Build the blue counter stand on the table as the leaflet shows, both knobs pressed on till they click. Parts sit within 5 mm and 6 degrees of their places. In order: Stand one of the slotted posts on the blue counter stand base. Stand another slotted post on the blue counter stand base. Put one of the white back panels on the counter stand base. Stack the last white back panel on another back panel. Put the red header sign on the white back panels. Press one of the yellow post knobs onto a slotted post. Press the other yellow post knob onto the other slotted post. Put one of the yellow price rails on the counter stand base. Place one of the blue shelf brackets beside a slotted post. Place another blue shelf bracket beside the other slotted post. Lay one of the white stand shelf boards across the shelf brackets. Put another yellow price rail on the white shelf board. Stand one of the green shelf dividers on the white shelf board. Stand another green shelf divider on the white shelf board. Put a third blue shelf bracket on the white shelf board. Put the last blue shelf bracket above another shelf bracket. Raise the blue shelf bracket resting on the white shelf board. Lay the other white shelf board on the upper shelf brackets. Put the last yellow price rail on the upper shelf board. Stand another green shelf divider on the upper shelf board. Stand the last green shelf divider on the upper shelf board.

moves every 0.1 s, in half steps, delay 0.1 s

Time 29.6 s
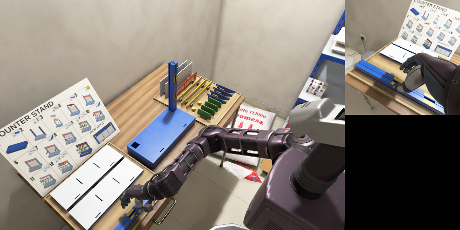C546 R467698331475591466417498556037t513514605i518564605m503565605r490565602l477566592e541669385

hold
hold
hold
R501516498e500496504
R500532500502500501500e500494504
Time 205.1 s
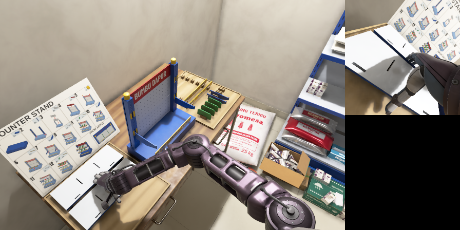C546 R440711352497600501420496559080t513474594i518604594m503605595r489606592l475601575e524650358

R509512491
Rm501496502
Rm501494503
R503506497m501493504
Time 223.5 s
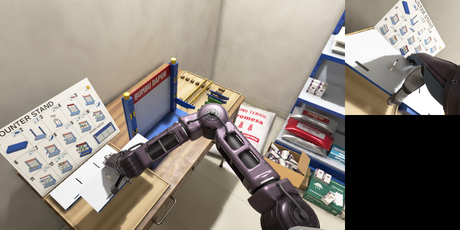C546 R457679357503599512421495561080t512485600i518598598m503597600r489598597l477591583e535621366

R580464580497498503500e610502532
R578472586497500503500e609512525
R574478588497500503500e606520517
R573482590497500503500
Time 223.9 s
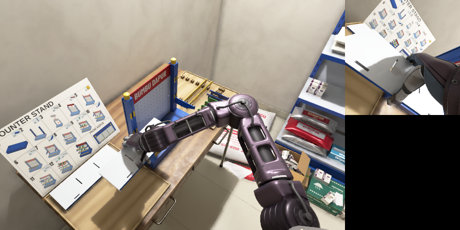C546 R473672372500600510420495560080t512485600i518598598m503597600r489598597l477591583e557620372

R570486593497498503500
R566490596497498503500
R563494599497500503500
R559498599497500503500
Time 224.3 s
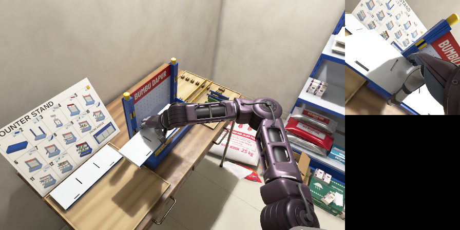C546 R487669392498600506420495559080t512485600i518598598m503597600r489598597l477591583e575625373

R549506597497500503500
R536514586498500504500
R520524564499500502500t500524505i500487505m500488503r500494503
R506528540499500502500
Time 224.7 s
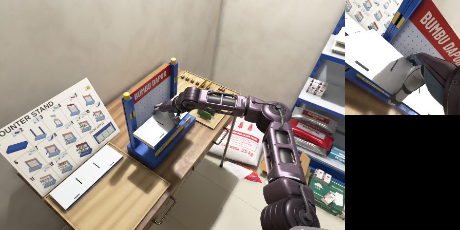C546 R497671411495600503420495559080t512485600i518598598m503597600r489598597l477591583e581628373

R496524518
R495516506r500492503
R496510498
R497504497
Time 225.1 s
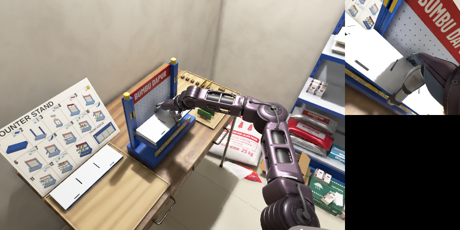C546 R498676417495600502420494559080t513485600i518598598m503596601r489597598l477591583e579629373

R497500497
R499498497
hold
Rt497525506i500489504m501490502
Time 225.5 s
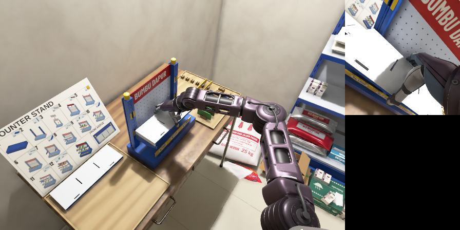C546 R497677417495600502420494559080t514484600i518597598m503596601r489596599l477591583e578629373

hold
Rt497524505
hold
R499496497
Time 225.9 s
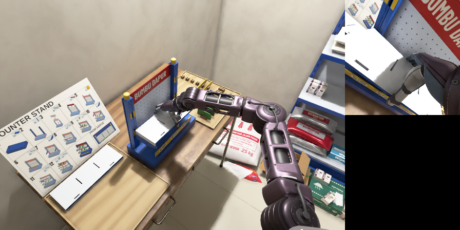C546 R497678417495600502420494559080t513484600i517598598m503596601r489596599l477591583e579629373

hold
R500496496
Rt497523505i501490503m500491501r501494502
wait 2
R498496499504498500500t499525506i500490504m500490502
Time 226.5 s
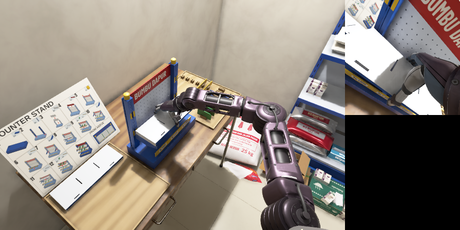C546 R497677417495600502420494559080t512484600i518597598m503596601r490596598l477591583e579629373

R497494501508496501500e498492499
R495496502508496501500
R495498502t499526506i500489504r500493503
R495502502
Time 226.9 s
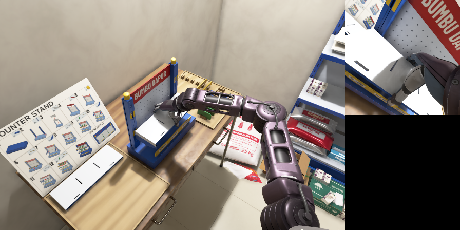C546 R496677418494600506418491557080t512484600i518598598m503596601r490597598l477591583e578628373

R495504502
R496506500
R496508498t500526505r500491503
R498510499
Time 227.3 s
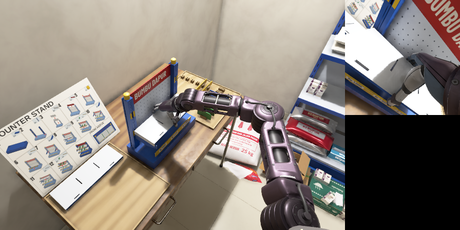C546 R495679419494600506418491557080t512484600i518598598m503596601r489597599l477591583e577628373

R498510499
R499508497
R499508497
hold
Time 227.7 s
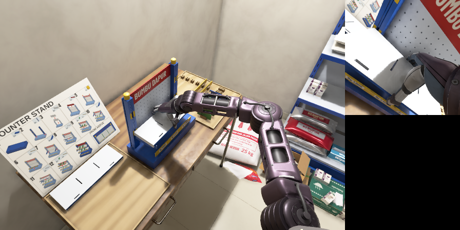C546 R495681419494600506418491557080t513485600i518598598m503596601r489596599l477591583e576629374

R501500498
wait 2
Rt500515504i500494502m500494501r500496501
R499498497t500501500i500499500m500499500r500499500l500501500
R498494499t499498499i500502499m500502499r500502499l500502499
R497488501t500496499i500503498m500503498r500503498l500503497
R498474499t500497499
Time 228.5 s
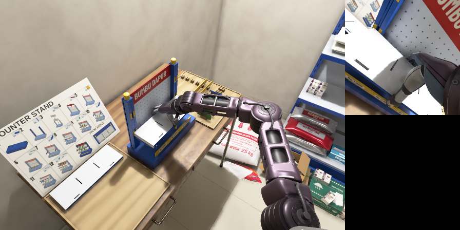C546 R495682419494600506418492557080t514483599i518599597m503597601r489597598l477592583e576629374

R499466497t501499499i500501499
R499476497t499500499i500497502l500503498
R499490497t498498498i500498502m500502499r500503498l500506495
Rt499497498i500500501l500505496
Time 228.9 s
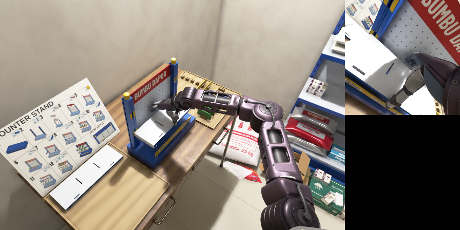C546 R494677419494600507418491557080t514480598i518600597m503600599r489600597l477593582e576628373

Rl499504496
Ri500502499
R505492489t500507505i500490507m500488507r500488507l500489508
R513478475t500512507i500488507
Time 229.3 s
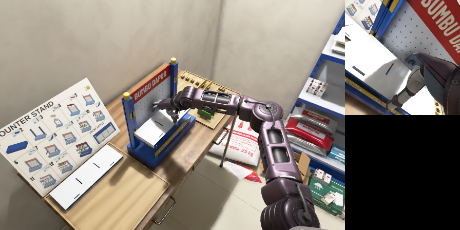C546 R494677419494600506418491557080t513478596i518600597m503601598r489602595l477597579e576628373

R523462458i500485507m500488505r500488506l500487508
R533448442t500508503i500484503m500488501r500488502l500490505
R535448441t500513502i500488500m500489500r500489501l500488504
R528456451i500491499m500487500r500488500l500487502
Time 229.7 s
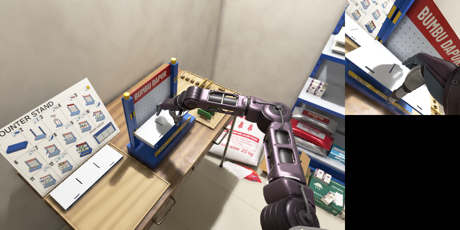C546 R498670412494600507419491557080t513489603i517583606m503587605r489588602l477580590e583628372

R519472467t500506501i500491500m500487501r500488500l500488500
Rt500506500i500487500m500488500r500488500
Rt500512500i500488500m500488500r500488500l499492499
Ri500489500m500488500r500488500l499495500
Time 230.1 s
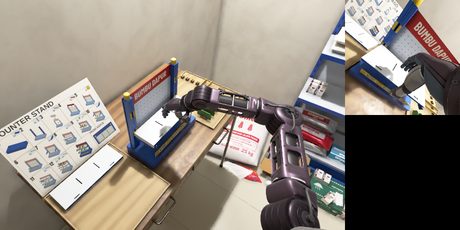C546 R503664405494600507419491557057t513500605i517569606m503570605r489572602l477564592e589629371

R499498497t500511500i500488500m500488500r500488500l500495500
Rt500511500i500495500m500490500r500488500l500495500
Rt500511500i500494500m500495500r500495500
Rt500511500m500497500r500496500l500497500 B500499500
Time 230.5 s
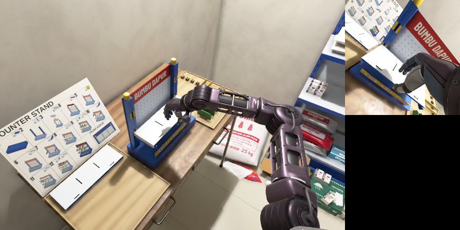C546 R503664405494600506418491557029t513514605i517555606m503556605r489557602l477558592e589629371

Rt500504499i500495499m500498499 B499495500
Rt500501500i500499500m500499500 B498488500
Rt500506499i500497499m500498500 B497481499
Rt502519494i500491497m500495498 B496473499
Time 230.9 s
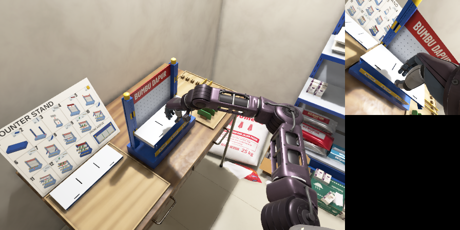C546 R504664407494600507418491557017t513522604i517552605m503553605r489553602l477555592e590629373

Rt500502500i500501500m501500500 B495466499
Rm500502500 B494460499
Rt499492503m500503501 B493455498
B493450498
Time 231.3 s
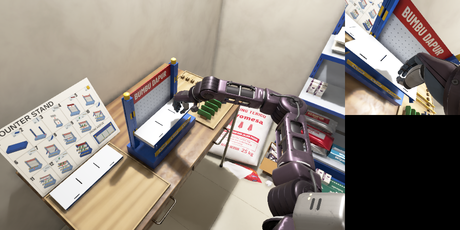C546 R512664419494600506419491558009t513529603i517550605m504552605r489553602l477555592e598629384

B492446498
B491443498
B491440498
B491438498
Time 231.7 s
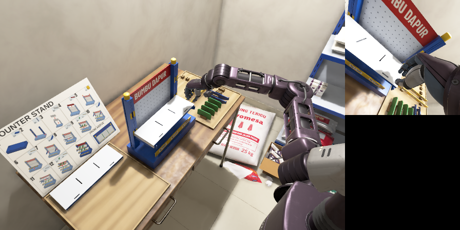C546 R526664439494600506419491558014t512526605i517552605m503553605r489553602l477555592e612629404

B491438498
B490439498
B490439498
B491441498
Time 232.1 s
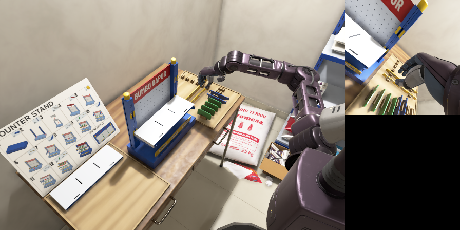C546 R539664459494600506419491558014t512526605i517552605m503553605r489553602l477555592e627629426

B492445498
B493449498
B493454498
B494459499
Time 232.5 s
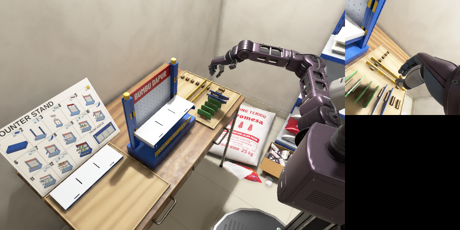C546 R556664483494600506420491559014t512526605i517552605m503553605r489553602l477555592e641629446

B495465499
B496471499
B496478499
B497486499
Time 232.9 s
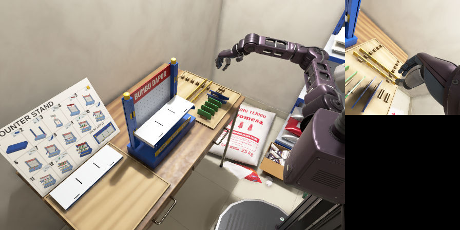C546 R565664496494600507420491559014t512526605i517552605m503553605r489553602l477555592e651629459

B499493500
hold
hold
hold
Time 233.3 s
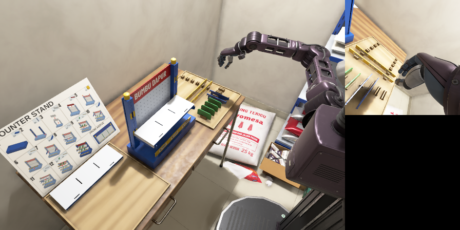C546 R568664499494600507420491559014t512526605i517552605m503553605r489553602l477555592e653629463

hold
R485516500501498498500
R462534501502494495500
R438556501504490491500
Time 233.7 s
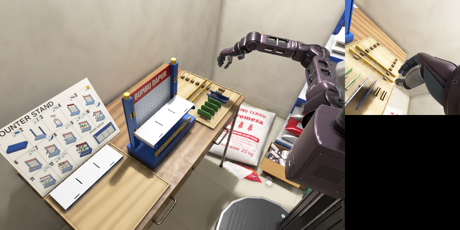C546 R567665499494600507420491559014t512526605i517552605m503553605r489553602l477555592e652629463

R424570503504488486500
R415578503504486486500
R412580504506486487500
R412580504505486489500
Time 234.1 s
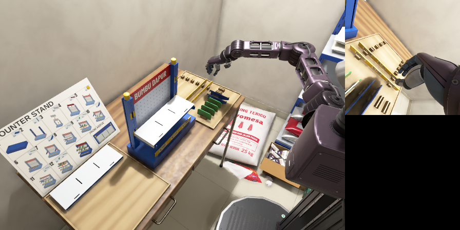C546 R553678500502600509415497552014t512526605i517552605m503553605r489553602l477555592e636627466

R419576505504490491500
R437562503503492493500e411520488
R456548500e437516489
R478530499503498499500
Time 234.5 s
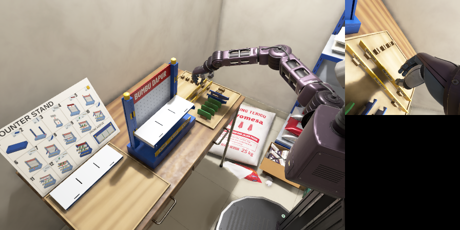C546 R537693501509599511411503545014t512526605i517552605m503553605r489553602l477555592e615631465

R494518499
R501510498
R501506498
hold
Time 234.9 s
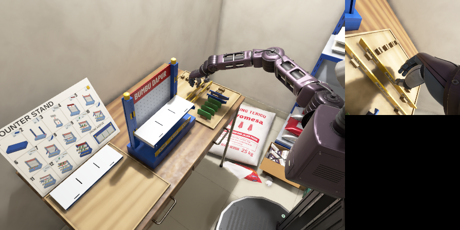C546 R534698502509599512410503544014t512526605i517552605m503553605r489553602l477555592e611633464

hold
hold
R503514499
R503530499
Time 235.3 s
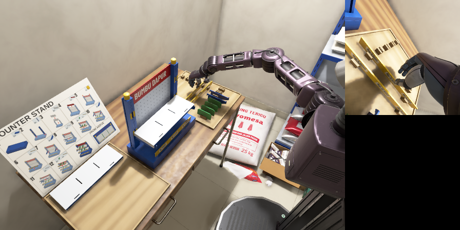C546 R534699502509599513410503544014t512526605i517552605m503553605r489553602l477555592e610633464

R501534498
R499526497
R501518498
R502514496
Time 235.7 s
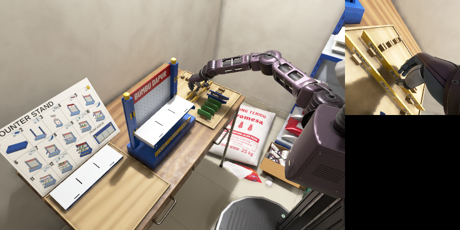C546 R534706502509599512410503544014t512526605i517552605m503553605r489553602l477555592e609636463

R502512496
R501508498
hold
hold
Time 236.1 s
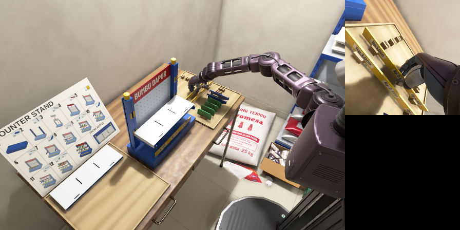C546 R534708502509599512410503544014t512526605i517552605m503553605r489553602l477555592e608638463

hold
Rt500506500i500495500m500496500r500494500l500495500
hold
Ri500495500m500496500r500494500l500495500
Rt500505500i500495500m500495500r500494500l500495500
Rt500505500i500495500r500495500l500495500
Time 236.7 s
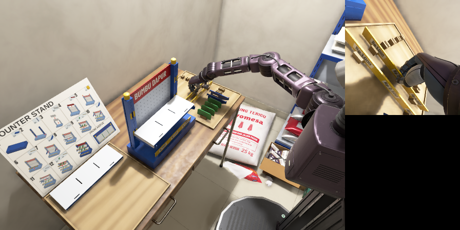C546 R534708502509599513410503544005t513531605i517548605m503549605r489548602l477550592e608638463

Rt500505500i500495500m500495500l500495500
Rt500502499i500498499m500499500r500496499l501495500
Rt501507498i500495498
Rt501508497i500495497m500500499
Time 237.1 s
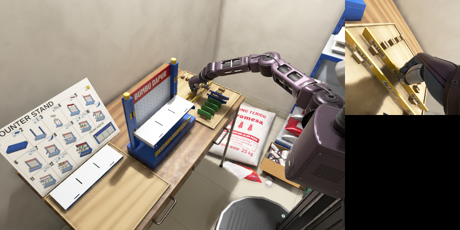C546 R534708502509599513410503544000t513532605i518546607m503545605r489542602l476544592e608638463

Ri500497498
R502500496t500508497l500499500
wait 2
R502492496t501510497i500497498
R502484496t501512496i499495498m500499500
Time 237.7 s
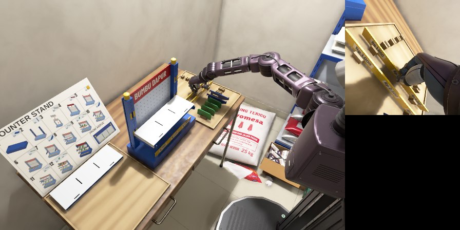C546 R534708502509599513411503545000t513532605i518544606m503545604r489541602l477541592e608638463

R501472498t501513496
R502460496
R500442489i500495498r501499500
R502424481i500495497
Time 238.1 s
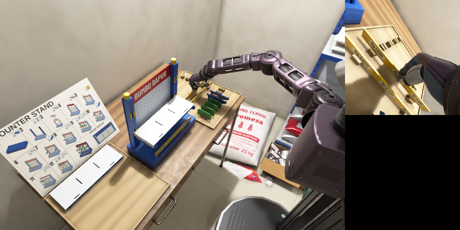C546 R534703502509599513411503545000t513533605i517544606m503544604r489541602l477541592e610636463

R502406470501500498500e529452504
R502396461e523448504
R502394452499498497500e522450501
R501398444499498497500
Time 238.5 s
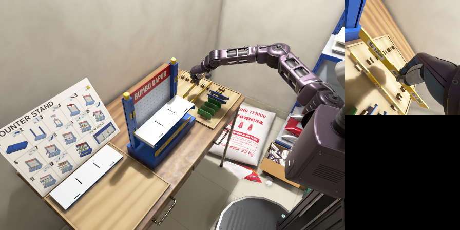C546 R535686497510599513411503545000t513532605i517544606m503544605r490541603l477541592e615627464

R496408430500498496500
R489420418
R477440404498498495500
R470460396e465466486
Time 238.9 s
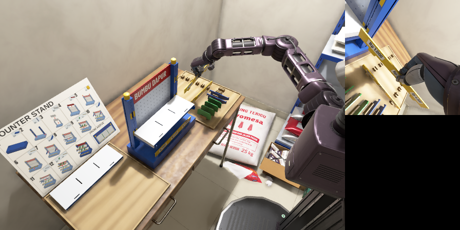C546 R534667484511598513410505543000t513532605i517544606m503544605r490541603l477541592e617619464

R463478391500500496500
R460490390i500496498r500497498
R457500391499500497500
R455504390499500497500e429480468
